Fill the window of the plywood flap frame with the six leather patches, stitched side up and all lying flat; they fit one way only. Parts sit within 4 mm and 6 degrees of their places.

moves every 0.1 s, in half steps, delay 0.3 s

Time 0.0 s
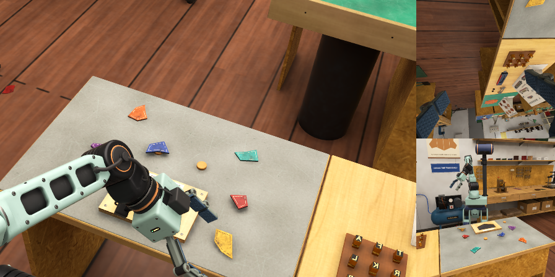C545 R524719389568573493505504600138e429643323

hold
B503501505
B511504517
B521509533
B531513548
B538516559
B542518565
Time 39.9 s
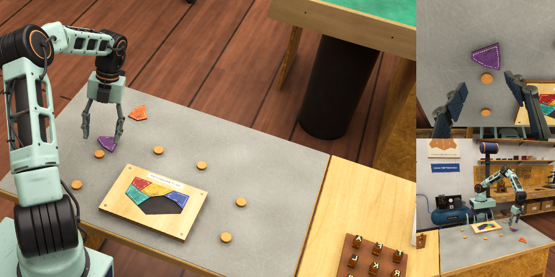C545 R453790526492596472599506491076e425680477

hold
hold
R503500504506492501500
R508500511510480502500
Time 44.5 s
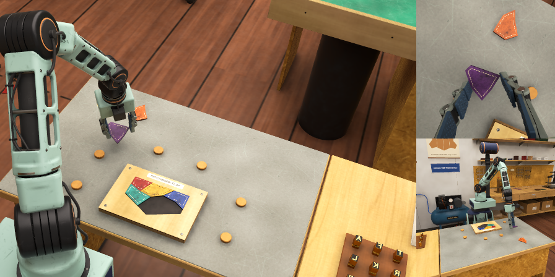C545 R466788531505596529596487526059e434656458

R540496439504576529500e506484474
R537500440498574528500e479494488
R534504441493572528500e462504502
R538506443492574527500e456510513
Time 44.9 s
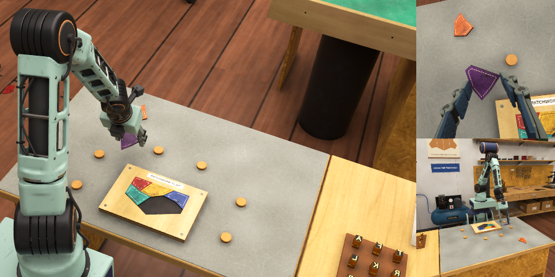C545 R475784518511591540595502469059e444647446

R542508453488574525500e455520530
R545508461486576524500e458530542
R543508456483576521500e465534546
R540508444484576519500e476532542
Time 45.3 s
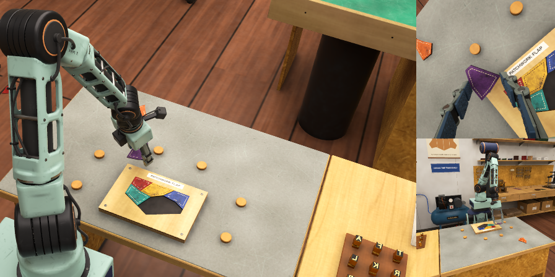C545 R483784505511594531561518423059e439647445

R536510437484578519500e485534542
R534512437485578517500e493536543
R535512435485578513500e500536542
R533510436488578512500e508534539
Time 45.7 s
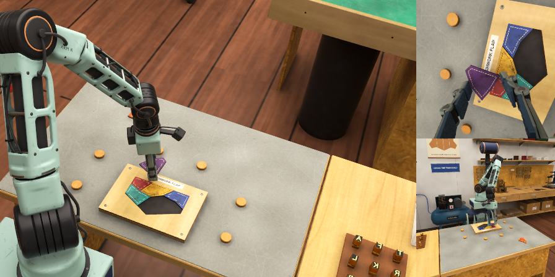C545 R492785494508599515506514401059e432653455

R530512441491570509500e511528534
R525516452494556504500e514522527
R514520469497536501500e511518519
R505522485498516499500e508514515
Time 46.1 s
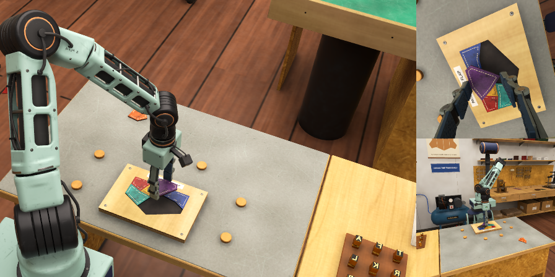C545 R499787480502600502448502415059e432661463

R500518496e505510509
R500510500e504506506
R500504500502500501500e502502501
hold
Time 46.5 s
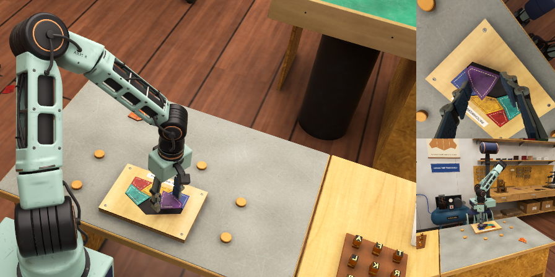C545 R503791473500600499425499433059e435665468

hold
hold
R502504501
R501510503500502500500
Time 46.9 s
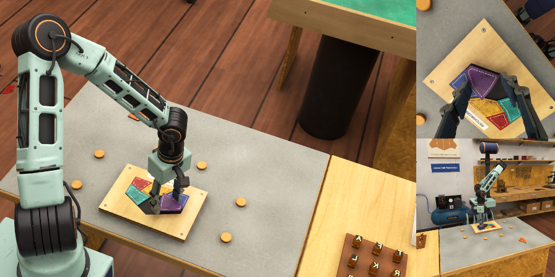C545 R503793473500600499425499434059e436666469

R499512502
R500508500
R501506498
R500504500
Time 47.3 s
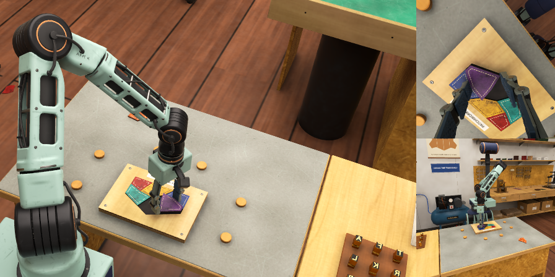C545 R503794473500600499425499434059e436666469

R500502500
hold
hold
hold
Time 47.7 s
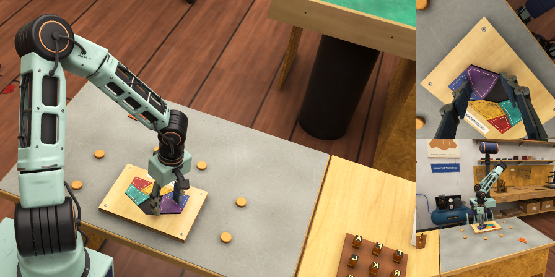C545 R503795473500600499425499434059e437667470

R501500498
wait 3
R499500502
R497498501
R497498501499500502500
hold
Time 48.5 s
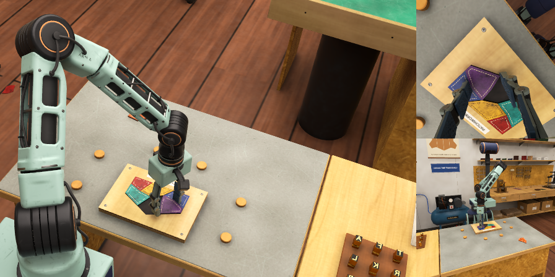C545 R503795473500600499425499434059e437667470

R502502501
R500504500
hold
R501500498
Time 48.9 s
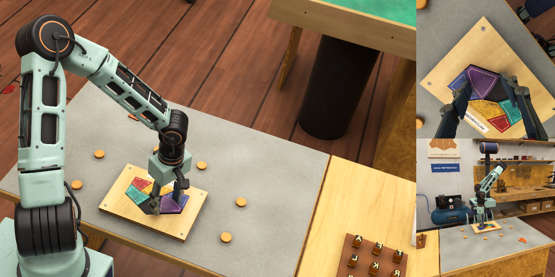C545 R503795473499600499425499434059e437667470

R503500499500502500500
hold
hold
hold
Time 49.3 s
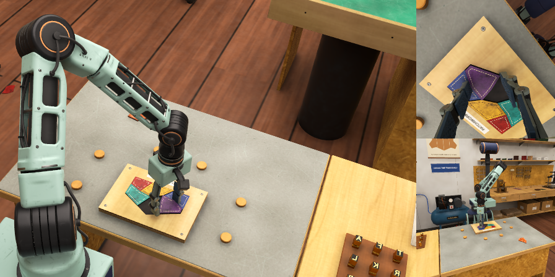C545 R503795473499600499424499434059e437667470

R500500500500500500510
hold
hold
hold
hold
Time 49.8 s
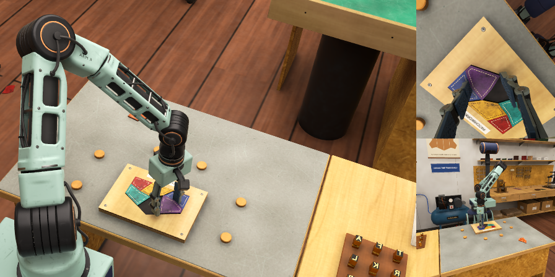C545 R503795473499600499424499435061e437667470

hold
R500482500
R498464508
R492458536504496497500
R485462568506492496500
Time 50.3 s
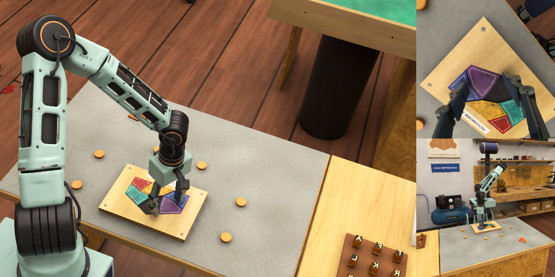C545 R503795473499600499424499435069e437667470

R476464593512490493500e455490483
R469470607521490488503e454488476
R465474612529490485500e462480469
R464476614534488485506e474476466
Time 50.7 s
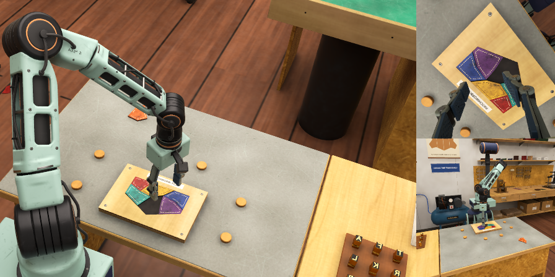C545 R501786483502600503427503432069e432664466

R465480616535486486500e489478473
R467484617535488488503e499488484
R468486620531488490500e501498498
R467490622526488492504e500512513
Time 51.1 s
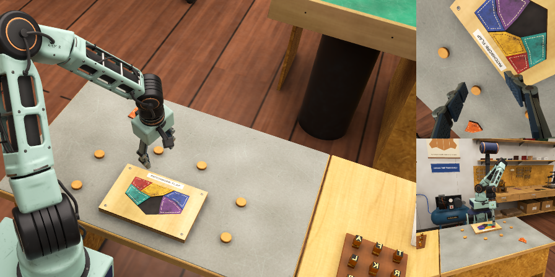C545 R493781508511596524434526429076e424660460

R467496622516486494500e494530531
R466504619505486498503e490548544
R467510617491488505500e487572560
R467518608477488507500e495594571
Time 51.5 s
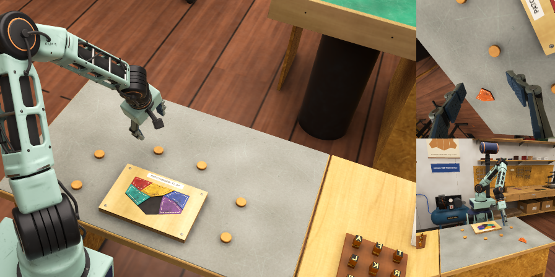C545 R486779534514589544443544430082e422660460

R474524587466490506500e514602573
R483526565462492506503e538602569
R488526545463494507500e561594562
R491528533465496508500e575592551
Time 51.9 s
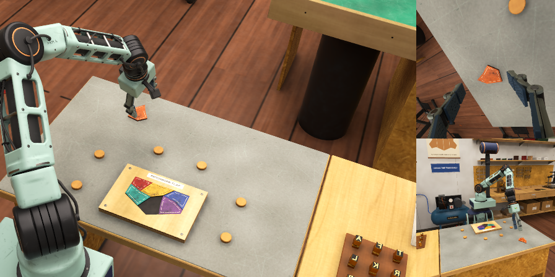C545 R479782559508594534449533421085e420676473

R493532523472498507500
R496538514480498504500
R498536508489498504500
R498534504
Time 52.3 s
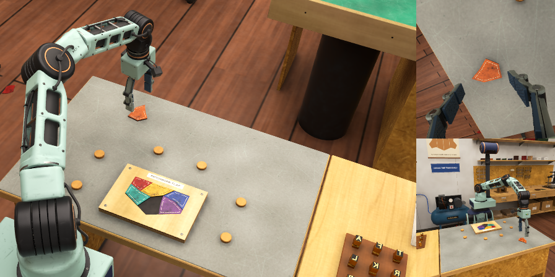C545 R477787568502600506450506413088e432698486

R500524500
R499510502
R499504502
hold
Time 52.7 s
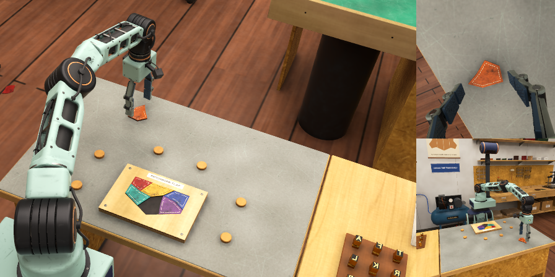C545 R476795569500600498451498413088e442710490

hold
hold
R501508503
R500518504
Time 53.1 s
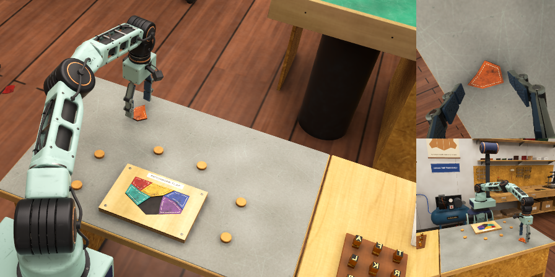C545 R476796569500600499451499413088e442711490

R501520503
R500516500500500500496
R500510500
hold
hold
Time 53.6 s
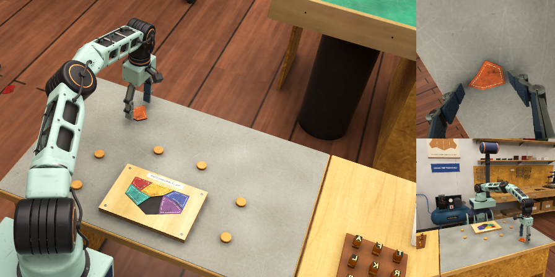C545 R476799570500600499451499413088e443713491

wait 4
R500502500500500500485
hold
hold
hold
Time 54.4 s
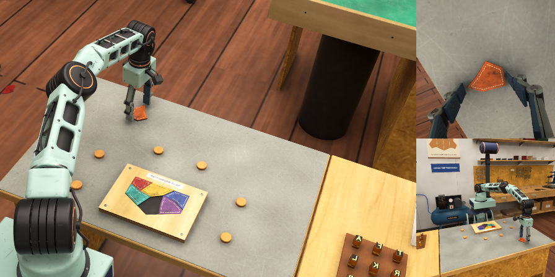C545 R476800570500600499451499413084e443713491

hold
hold
R500500500500500500494
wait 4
R500484500
R500468500503500499500
R503462495512502497500
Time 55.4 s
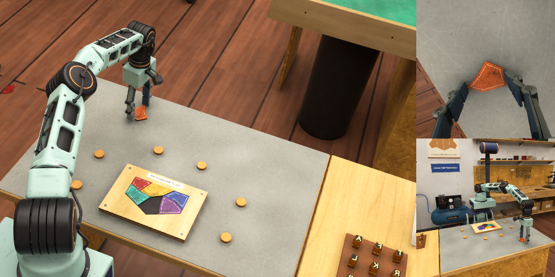C545 R476801570500600499451499413074e443713491

R504468486524502496500
R502470477531502495500e415412464
R505470467535504492500
R511470452537506491500
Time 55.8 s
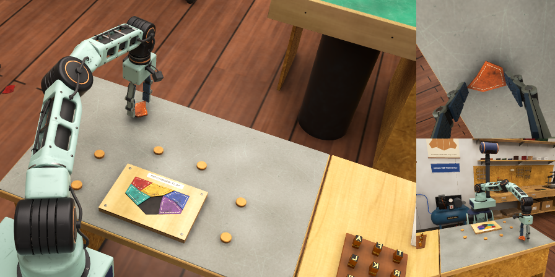C545 R477796569500600503451503413074e439707489

R515472436538508494500
R520476415532510493500e490394431
R524480392523510493500e508402431
R524488379508512497500e516420437
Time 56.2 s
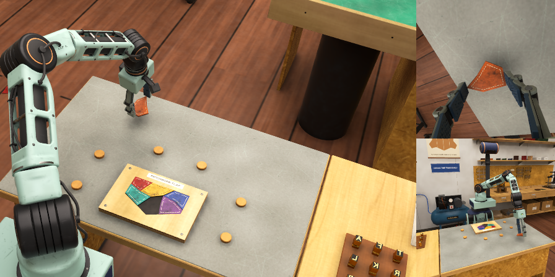C545 R478789563506595530450529418074e423686479

R526494371495512502500e513442449
R526502371480512506500e504466464
R524510370469512510500e496484480
R525514368461514513500e490500498
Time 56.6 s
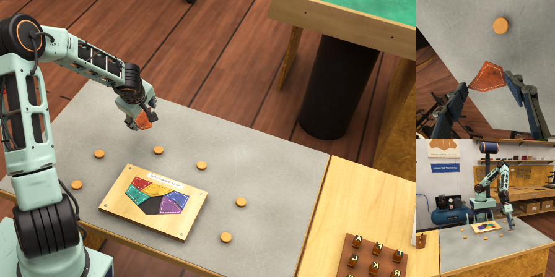C545 R482784541513587547445546430074e424664464

R526516371458514513500e491514514
R526520369458512513500e500522524
R528520370462512515500e512524530
R527520382470512512500e521518525
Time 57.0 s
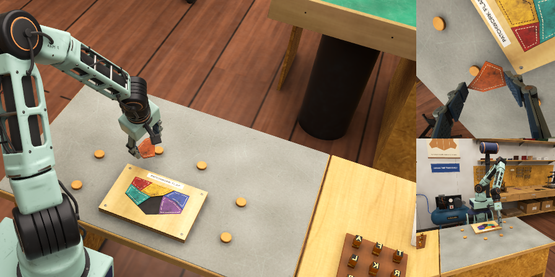C545 R487784513510595530436529429074e424658458

R519520398479512508500e524510516
R512522428487508505500e520510514
R505526465e514514518
R504524491
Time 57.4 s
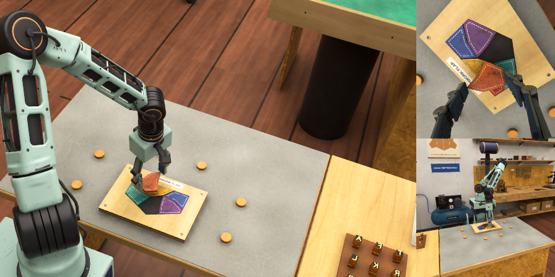C545 R492788486502600505428504430074e427661462

R503514499
R501506498
hold
R500500500
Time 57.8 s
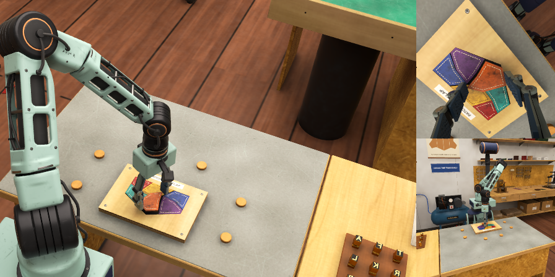C545 R493793476500600499426499433074e430663465

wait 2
R500502500
R502504501
R502506501
R500506500
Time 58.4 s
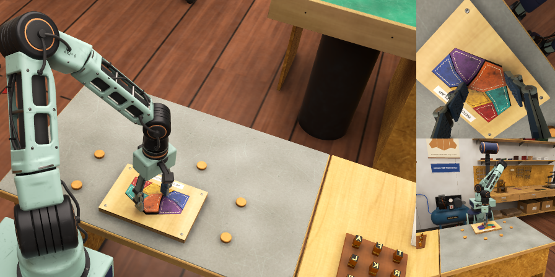C545 R493794476500600499426499433074e431663466

R500506500
R500504500
R500502500
hold
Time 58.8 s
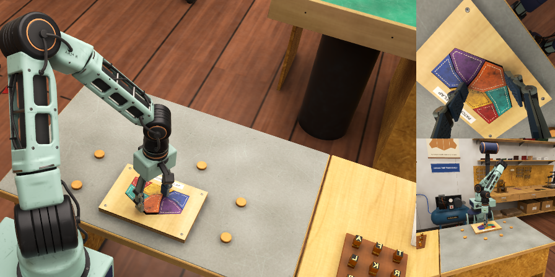C545 R493795476500600499426499433074e431664466

hold
R500500500500500500510
hold
hold
hold
